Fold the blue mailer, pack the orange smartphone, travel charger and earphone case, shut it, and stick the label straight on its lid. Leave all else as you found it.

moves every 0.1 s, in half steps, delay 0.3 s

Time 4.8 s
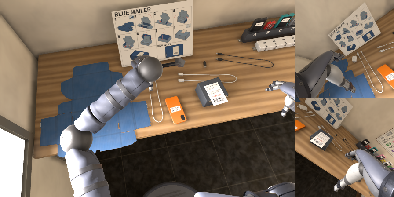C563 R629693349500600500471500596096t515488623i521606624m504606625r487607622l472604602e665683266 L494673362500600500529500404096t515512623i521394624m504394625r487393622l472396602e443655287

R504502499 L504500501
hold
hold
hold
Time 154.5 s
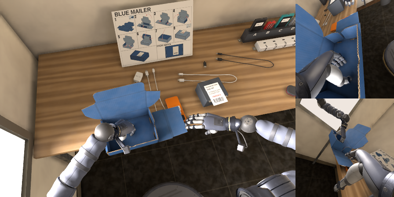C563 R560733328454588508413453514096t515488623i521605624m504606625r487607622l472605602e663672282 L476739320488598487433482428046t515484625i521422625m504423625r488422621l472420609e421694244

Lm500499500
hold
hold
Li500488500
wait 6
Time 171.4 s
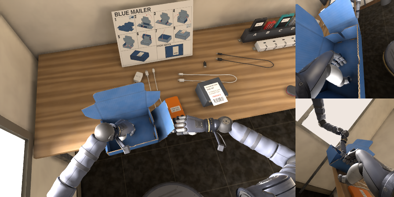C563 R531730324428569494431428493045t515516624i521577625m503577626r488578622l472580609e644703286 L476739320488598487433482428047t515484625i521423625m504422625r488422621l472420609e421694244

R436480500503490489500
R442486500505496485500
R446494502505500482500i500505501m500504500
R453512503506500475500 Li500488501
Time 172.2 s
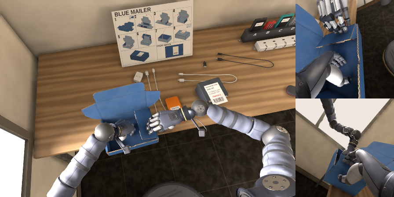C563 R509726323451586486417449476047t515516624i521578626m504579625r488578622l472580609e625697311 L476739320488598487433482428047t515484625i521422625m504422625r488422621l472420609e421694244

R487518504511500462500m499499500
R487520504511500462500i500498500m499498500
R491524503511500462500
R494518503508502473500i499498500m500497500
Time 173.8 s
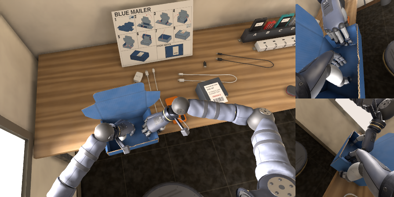C563 R510737326495600497406494466029t515531624i521575625m504575625r487571621l473570609e611689323 L476739320488598487433483428047t515484625i521422625m504422625r488422621l472420609e421694244

R500498506492500500500t500505499i500494499m500497500r500499500
R500496506492500500500t500505499i500494499r500498500
R500496506492500500500t500506498i500493499m500497499r500497499l500499500
R500496506492500500500t500507498i500492499m500496499
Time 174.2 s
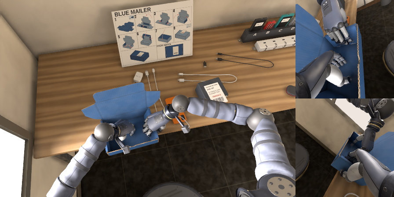C563 R510737326495599491406492466023t516535623i521573625m504573625r487571622l472570609e611689323 L476739320488598487433483428047t515484625i521422625m504422625r488422621l472420609e421694244

R500496506492500500500t501508498i500492499m500496499 Li499490501
R500494506490498498500t501509497i500492498m500496499l500499500
R499494504482498495500t501511496i500491498m500495499
R499496504472500494500t501512496i500490498r501497500l500499500
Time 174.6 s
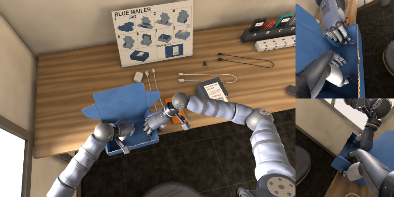C563 R510736326495599485406490466020t516536623i521571625m504571625r487570621l472570609e610690323 L476739320488598487433483428047t515484625i521422625m504422625r488422621l472420609e421694244

R499496504465498492500t501512496i500490498m500495499l500499500
R497498503463498491500t502514495i500490498m501494499
R497498503463498491500t502515494i500489497m501494498r500496499l500499500
R497500500466498491500t503517493m501494498l500499500 Li499489501
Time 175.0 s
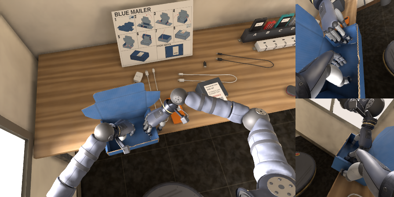C563 R510735326499594467406488467018t515537623i521570625m504570625r488569622l472569609e606691324 L476739320488598487433483428047t515484625i521423626m504422625r488422621l472420609e421694244

R499508499476498493500t504519492i499489497m500494498r500496499
R499516499487498496500t504520492l500498500e486500503
R500524497494500497500t505521492e492504500
R500532497t505522491i500489498m500494499e496510496
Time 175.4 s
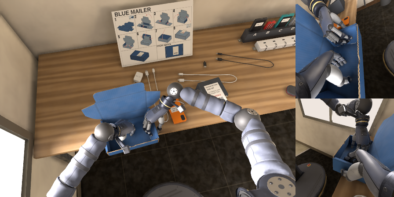C563 R510735325504585447406486470017t514536623i521568625m504569624r487569621l472568609e599693324 L476739320488598487433483428046t515484625i521423626m504422625r488422621l472420609e421694244

R500542497t504523491i500487497m500493499 Li500489500
R500548497t503524489 Li500489500
R501546496t502525489i499486496m500492498
R503542494
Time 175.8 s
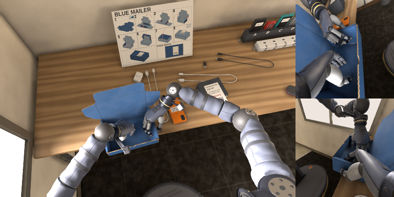C563 R510736326503584445406484470017t517536623i521568625m504569625r488569621l473568609e597693325 L476739320488598487433483428047t515484625i520422626m504422625r488422621l472420609e421694244

R503532494t501527488i499484496 L493526498i501490500
R501520496499502493500 L493522498
R501510499500502494500t501529486i499483495m500491497l500497500 L493512501
R501504501501502496500 L494504503
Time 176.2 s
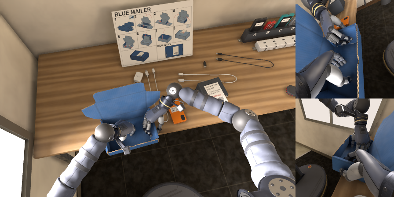C563 R510736326503584446406484469017t518537623i522568625m504569625r488569621l473568609e598693324 L476739320488598487433482428047t515484625i520422625m504422625r488422621l472420609e421694244

R498502510500504497500t502530485i499482494m500490497r500495499 L493502513496502504500i500492501
R495502521501506499500t503531484 L491502525497504503500
R492502530501506499500t503532483i499481493r501495499 L492502535499504501500i500496501
R492502532500506500500t503533482r501495499 L494504537499504501500i499498500
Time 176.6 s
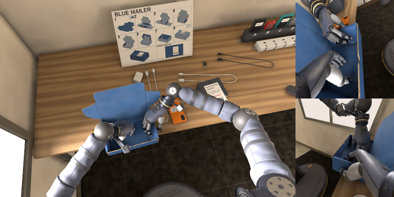C563 R510736326504585447406485470017t517537623i522568625m504569625r487569622l473567610e598692325 L475738320487598485433480429049t515484625i522418626m504422625r488422621l472420609e421694245

R492502530500506500500 L492504535500504503500i499499500
R492502527t504534481i498481493m501491496r500495499 L492504535500504503500i499499500
R494502528501504499500t504535480i498480493m501490496r500495499l500497499 L492504535499504501500i500501500
R494502528499506499500 L492504532500504500500i500501500
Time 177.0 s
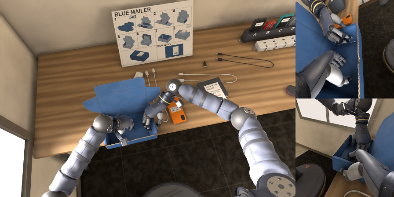C563 R509736332502585447405485474014t517538622i522566624m504567625r488567621l473566609e596692325 L473738328486598486431480431049t515484625i521417626m504422625r488422621l472420609e424693251

R495502518 L495510521500504500500i500501500
R498502507 L497516508i500502500
L497522500
Rt505534480i499479493m500490497r500495499 L496528499
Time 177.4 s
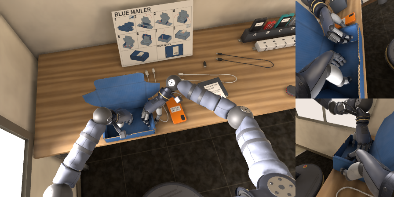C563 R508736337501585447404486476012t517539622i521566624m504566624r488566621l473564609e593691326 L472738334486598486429480433048t515484625i521420626m504422625r488422621l472420609e427692256

L494528497i500499500
hold
hold
hold
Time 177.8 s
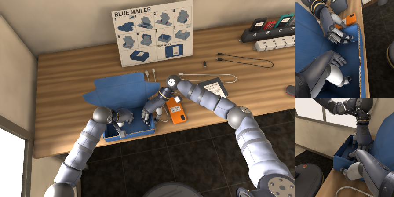C563 R508736337501585447404486475010t516540622i520565624m504565624r487564621l472564609e592691326 L473739335487598488428482433046t515484625i521424625m504422625r488422621l472420609e427692256

Rt503521491i500489497m500495499r500498499 Li499496501m499500501
Rt500502499i500499500m500499500r500499500
Rt500499500i500501500m500501500r500502500l500502500
Rt500498500i500503500m500503500r500503500l500503500 Li500495501
Rt500497500i500503500m500504500r500504500l500505500
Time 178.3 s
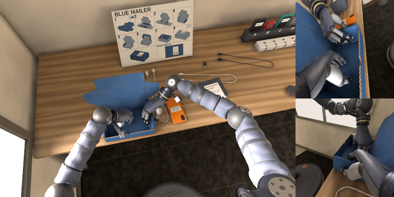C563 R508736337501585447404486476010t516539622i520565625m504565625r487564621l472563609e592691326 L473739335487598488428482433046t515484625i521424625m504423625r488422621l472420609e427693255

Rt500489500i500507500m500507500r500507500l500508500 Li500494502
Rt500484501i500510500m500508500r500508500l500510501
Rt499486501i501506500m500505500l500508501
Ri501501500 Li499493501m500499501
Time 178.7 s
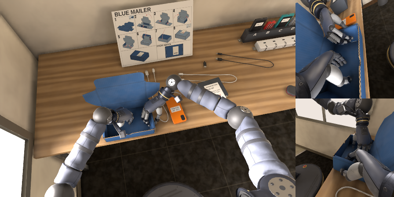C563 R508736337501585447404486476018t516535623i520568625m504569625r487568621l472568609e592691326 L473739335487598488428482433046t515484625i521424625m504423625r488422621l472420609e427693255

Rt499496501r500501500
Ri500499501
hold
R500504503500502500500l501501500 Li499492501
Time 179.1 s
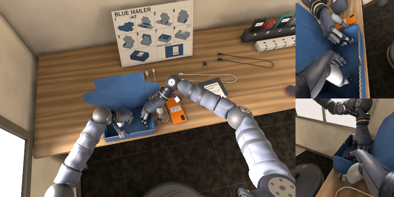C563 R508736337501585447404486476040t515519624i521575625m504575625r487575621l472577610e592691326 L473739335487598488428483433046t515484625i521424625m504423626r488422621l472420609e427692255

R499504504503502500500
R497504503508500500500
R499502501520500500500
R499502501528502500500e537484503 Li499491500m501499500
R500502500534502501500
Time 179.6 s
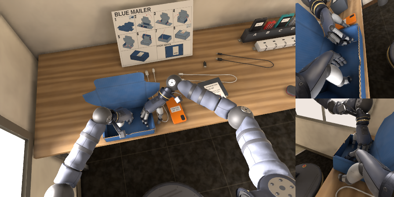C563 R508736337501586449404487476041t515519624i521575626m504575625r487575621l473578610e593690326 L473739335487598488428483433046t515484625i521424626m504422626r488422621l472420609e427692255

R500504500534502501500
R497504500534502501500 Li499491501
R497504500537502501500 Lm500499501
R500504500537500501500 Li499491501
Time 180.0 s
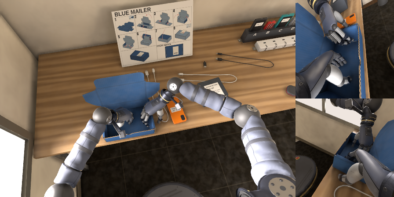C563 R508737338500595470404492474041t515519624i521575626m504575625r487575621l473578610e601687327 L473739335487598488428482433046t515484625i521423625m504422625r488422621l472420609e427692255

R499502501528500500500
R497502503514500500500 Li499490501
hold
R499504501
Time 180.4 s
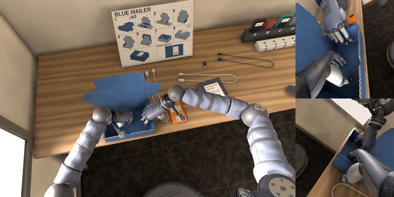C563 R508737338500600497404499474041t515519625i521575626m504575625r487575621l473578610e606685327 L473739335487598488428482433046t515484625i521423625m504422625r488422621l472420609e427692255

hold
R497504503499500501500t500508500i500491500m500493501r500493500l500494500
R494506503499500504500t500512500i500487500m500489501r500488500l500490500
R493506501497500506500t500512500i500486500m500488500r500488500l500490500
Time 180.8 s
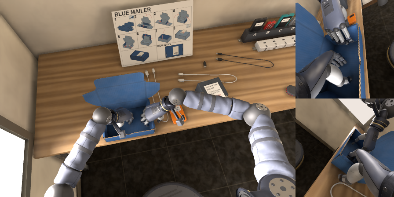C563 R508737338500600501403500474041t515519625i521575626m504575625r487575621l473578610e606685327 L473739335487598488428482433046t515484625i521423625m504422625r488422621l472420609e427692255

R493504501494500506500t500505499i500497499m500498499l500492500
R497504503494500506500t501511496i500492497m501499498 Li499490501
R499502504494500503500t503524489i499486494m501496497
R500498506492500500500t505534482i499479491m501491496 Li499489501
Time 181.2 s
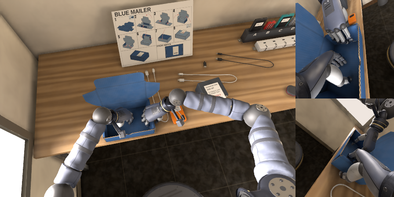C563 R507737338496600499404496474019t515530625i521564627m504564626r487563621l473567610e607687326 L473739335487598488428482433047t515484625i521423625m504422625r488422621l472420609e427692255

R499496504490498501500t504531484i499479491m500493497r501494498
R497492503491498503500t504531484i499476490m500491497l500496500
R496490504493500501500i499479491m500493498l500495500
R496488504492500500500t504529484i501477490m500492498l500495499
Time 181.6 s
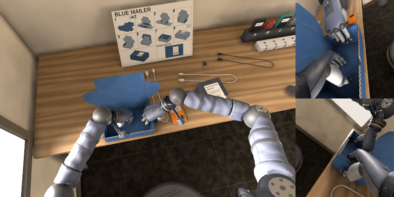C563 R507738338495600494404493474004t516541620i521559624m505560622r487561621l473564610e607687326 L473739335487598488428482433046t515484625i521424625m504423625r488422621l472420609e427692255

R497486506490500501500t505531483i502477490l500496499 Li500487501
R497486506487500501500t504530484m500492497
R499488504482498498500t503527486i500478491m500492497l500498500 Lm500498500
R497488503475498497500t502522490i499482493m500494498r500499500 Li500486501
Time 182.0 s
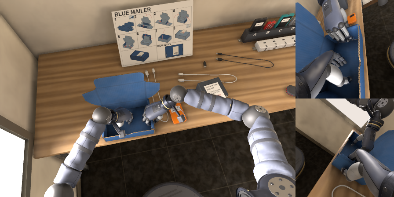C563 R507737338494599487404491474003t515540621i519559624m504558623r488558620l473558609e606688326 L472739335487598488428482433046t515484625i521424625m504423625r488422621l472420609e427692255

R499490504468498495500t502517493i501486495m501495499r500500501
R499492504463498494500t502512496i503489496m501497499r500501501
R499496501462498492500t500507498i500492498m500499500 Li500486500m499500500
R499500501466498494500t500504499i500494498m500500499
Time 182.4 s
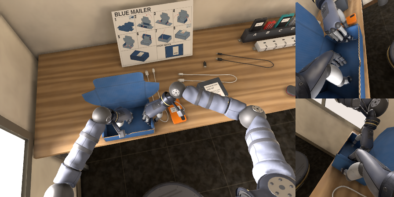C563 R507736337495596472404488475004t515539622i519558625m504557624r488557620l472556609e601689326 L472739335487598488428482433047t515484625i521423626m504421625r488422621l472420609e427692255

R499510501475498494500t501502499i500496498m500501500 Lm500501500
R500520500485498495500t502501500i500497499 Li500486500
R501528501t502503499m500501501e490504498
R501536501499500499500t502508498i500495499m500499500 Lm500501500
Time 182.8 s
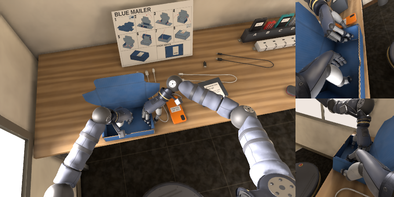C563 R507735337499586448404486477006t513536623i521558625m504558624r488558621l472556609e593690326 L472739335487598488428482433047t515484625i521423625m504421625r488422621l472420609e427692255

R504544501t501514496i500493498r500499500
R506546500t501513495i499493497
R504544499t500511496i499494498
Rt499509497i499495498
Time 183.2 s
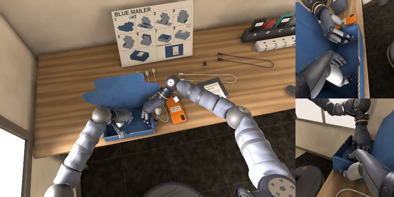C563 R506736337499584446404484477007t516535624i521556625m504558624r488558621l472556609e591691326 L472739335487598488428482433047t515484625i520421625m504422625r488422621l472420609e427692255

Rt498511497i500494498 Li502488501
Rt498514495i500493497m500499499
hold
Rt498513496i499494498m500499500 Li502488501
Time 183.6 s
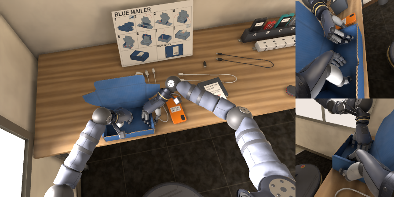C563 R506737337499586449404484476006t519536623i521556625m504557624r488557621l472556609e592691326 L472739335487598488428482433047t515484625i520421625m504423625r488422621l472420609e427693255

R506536497t499507498i499496499
R506530497t500501500i500499500m500501500
R506524497489504494500t500498500i501501500m500502500r500502500l500502500 Li502488501
R507518496t500497500i501502500m500504500r500503500l500503500
R509512497t500497500i500504500m500505501r500504500l500504500
R509506497493502496500t499493500i500509500m500508501r500509500l499510500 Li501488500
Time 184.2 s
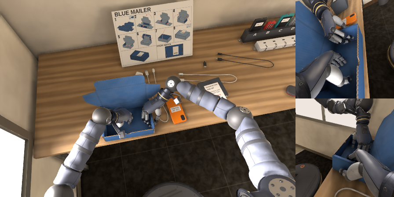C563 R506737337499586449404485477008t519534624i521557625m504557623r488557621l472556609e592691326 L472739335487598488428483432047t515484625i521422626m504423625r488422621l472420609e427693255

R506502497499504496500t498485500i500517500m500516501r500514501l501519501
R504498499507506496500t498486501i500516501m500514501
R503492500518506496500t498491500i499510500m500510500r500510500l502512500 Li500488500
R500486500530508496500i499504500m500504500
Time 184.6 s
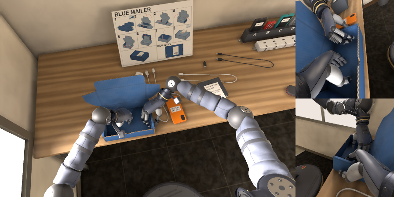C563 R507736336500585448403486478027t518526624i522567625m504568625r488568621l470568610e594691326 L472739335487598488428483433047t515484625i522422626m504423625r488422621l472420609e427693255

R499484501537508495500t499498500
R499482501538508494500i500501500e535464510
R501466504538512499500r500501500 Li500488501
R508440509537516509500 Lm500499500
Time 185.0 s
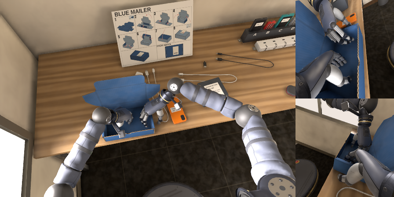C563 R507733336501594467402494481046t516517624i521577625m504577625r488577621l472580610e601687327 L472739335487598488428482433046t515484625i521422625m504423625r488422621l472420609e427692255

R522428520529516519500
R542438537519512529500
R564462555509508536500 Li500488501
R581484569501502541500
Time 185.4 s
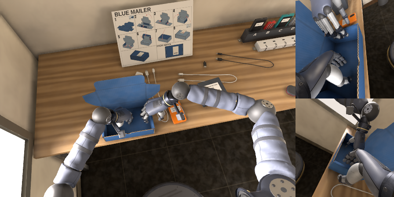C563 R509721339493600494401492491047t515516624i521578625m504577625r488578621l472580610e613679328 L472739335487598488428482433047t515484625i521422625m504422625r488422621l472420609e427693255

R584498578496500545500
R575504586495498547500
R551508593494498548500
R517512601494496548500
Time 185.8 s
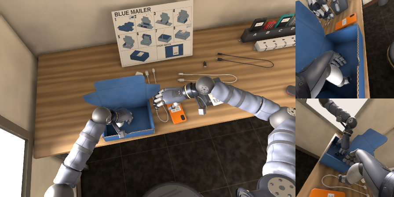C563 R524715352463593498407463493047t515516624i521578625m504577625r488578621l472580610e631681318 L472739335487598488428482433047t515484625i521423625m504422625r488422621l472420609e427693255

R486516592495496541500e418550518
R461514563497496531500e418532524
R447508532498498518500
R443506499500502506500 Li500487501
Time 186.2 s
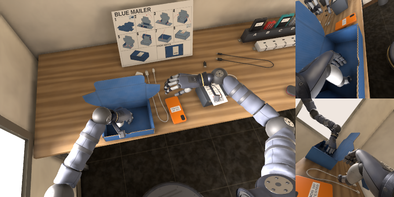C563 R529715372435575494425434493047t515516624i521578625m504577625r488578621l472580610e623692316 L472739335487598488428482433047t515484625i521423625m504422625r488422621l472420609e427692255

R455504474501506496500
R484502452500514489500
R501500441500522483500
R501502435498526477500e582456482 Li500487500
